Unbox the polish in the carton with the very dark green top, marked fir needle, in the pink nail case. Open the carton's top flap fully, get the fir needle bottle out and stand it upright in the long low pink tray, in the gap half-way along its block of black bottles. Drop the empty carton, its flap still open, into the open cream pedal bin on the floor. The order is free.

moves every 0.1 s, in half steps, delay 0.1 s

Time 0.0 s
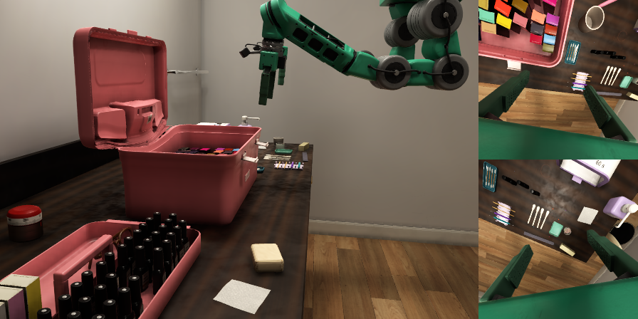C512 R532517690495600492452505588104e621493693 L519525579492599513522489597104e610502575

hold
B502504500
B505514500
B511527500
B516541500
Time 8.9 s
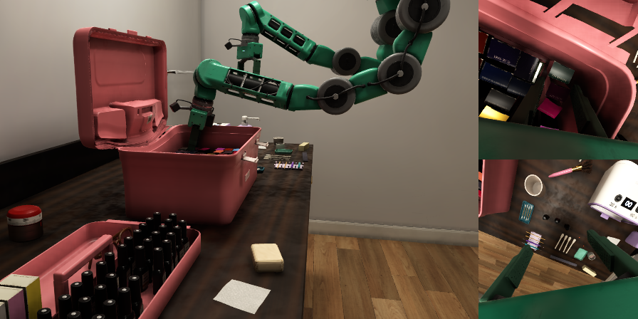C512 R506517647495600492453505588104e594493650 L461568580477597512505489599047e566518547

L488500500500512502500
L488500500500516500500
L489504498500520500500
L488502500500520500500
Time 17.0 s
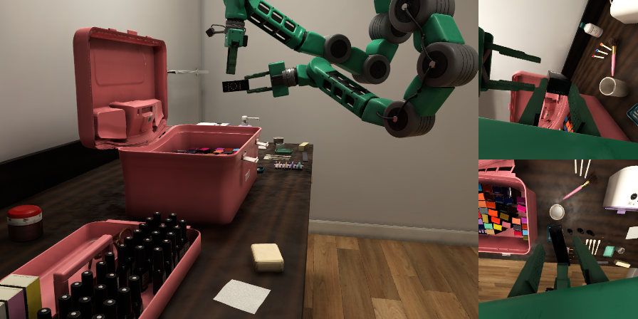C512 R490508615491600499486500599050e580483636 L501515617402519511519598503036e612532534

R498518500
R498532500
R496540501500500498500
R498546500
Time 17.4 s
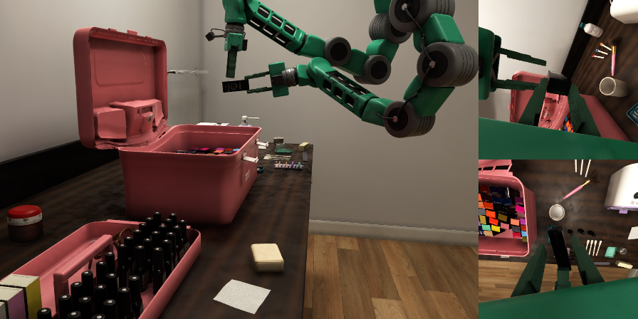C512 R490513615492600499487500599038e580487636 L501515617402519511519598503036e612532534

R498546500500502498500
R498538500
R498526498
R498512500
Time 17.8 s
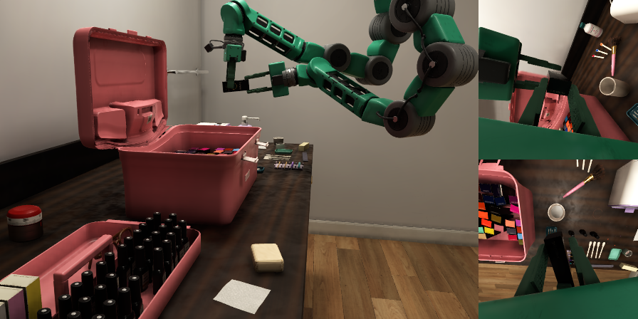C512 R490521615493600499488500599038e580491637 L501515617402519511519598503036e612532534

hold
hold
R500498500500500500484
hold
R500500498
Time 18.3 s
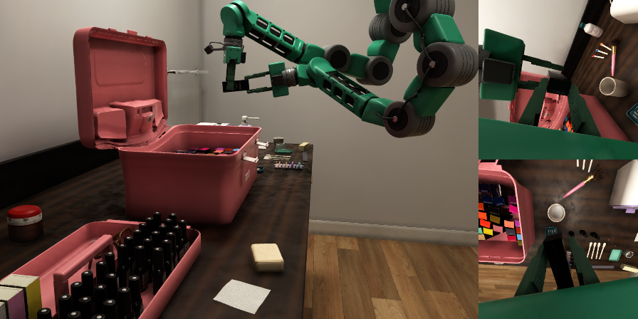C512 R490522616493600499488500599038e580492637 L501515617402519511519598503036e612532534

hold
hold
hold
hold
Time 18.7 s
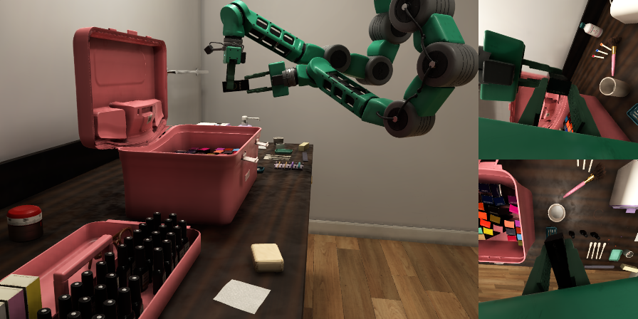C512 R490522615493600499488500599025e580492636 L501515617402518512519598502036e612532534

hold
L500500500500500500508
hold
hold
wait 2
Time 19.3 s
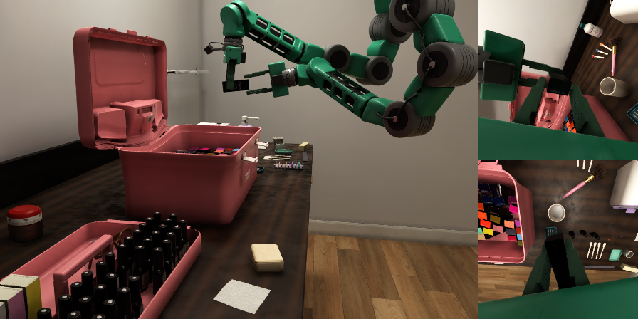C512 R490522615493600499488500599025e580492636 L501515617402518512519598502044e612532534

hold
L501500506501502504500
L505498515500508508500
L509498523500514512500
L511498524500516512500
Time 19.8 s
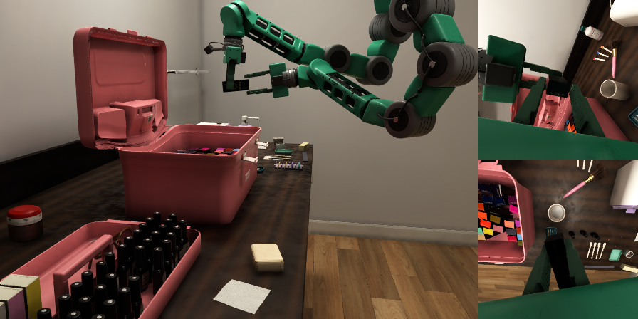C512 R490522615493600499488500599025e580492636 L502514620402514516514599502044e613532533

L508500519500514510500
hold
hold
hold
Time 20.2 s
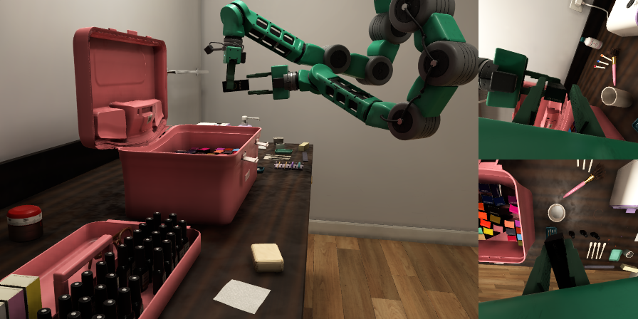C512 R490522615493600499488500599025e580492636 L503514622403509522510599501044e614533531

L500500500500500500490
hold
hold
hold
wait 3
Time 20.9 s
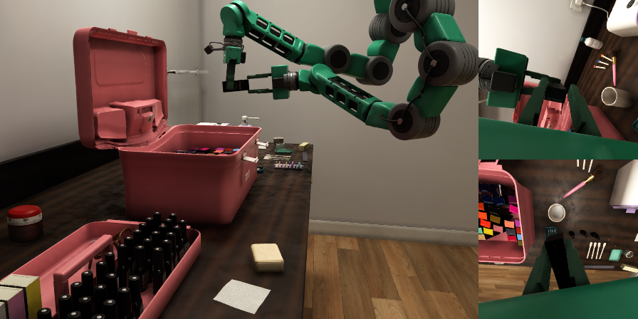C512 R490522615493600499488500599025e580492636 L503514622403509522510600501036e614533531

hold
L502500500
L506500501
L510500500
L513498501
L515498501
L516498499
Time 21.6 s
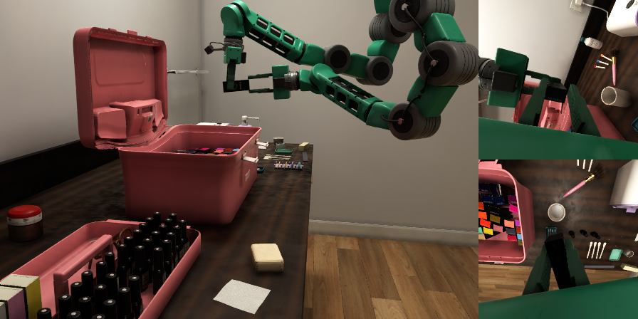C512 R490522615493600499488500599025e580492636 L504514622403509522510599501036e614533531

L514500497
hold
hold
hold
